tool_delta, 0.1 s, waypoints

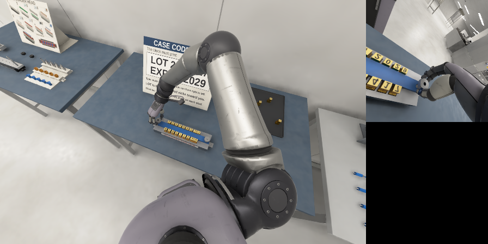R -123 575 334, 0 100 0, -70 -1 -72, 21, tips 12 22 104, 20 55 105, 5 57 105, -8 36 47. Base. Head -24 61. Camera 645, 0 87 49, 100 0 0

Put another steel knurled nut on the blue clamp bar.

R500500506500500501486t501512497i499494498m500495498r500500500 B500500500
